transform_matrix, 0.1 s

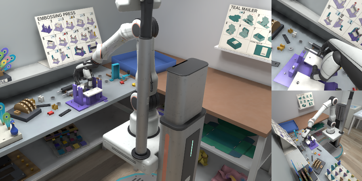R 568 4 79, 1 14 -99, 100 0 1, 29, tips 23 32 156, 24 100 157, 9 64 89, -15 61 79, -31 59 72. Base. Camera -752 971 889, 60 -66 -46, -73 -68 2
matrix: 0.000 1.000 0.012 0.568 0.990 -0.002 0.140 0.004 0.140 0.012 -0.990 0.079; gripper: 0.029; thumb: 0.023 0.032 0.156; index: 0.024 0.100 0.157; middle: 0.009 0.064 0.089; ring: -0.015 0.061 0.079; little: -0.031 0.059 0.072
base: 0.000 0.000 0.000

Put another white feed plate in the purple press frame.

matrix: 0.001 1.000 0.012 0.568 0.990 -0.002 0.140 0.003 0.140 0.012 -0.990 0.086; gripper: 0.030; thumb: 0.023 0.030 0.158; index: 0.024 0.101 0.157; ring: -0.015 0.062 0.079; little: -0.031 0.059 0.073
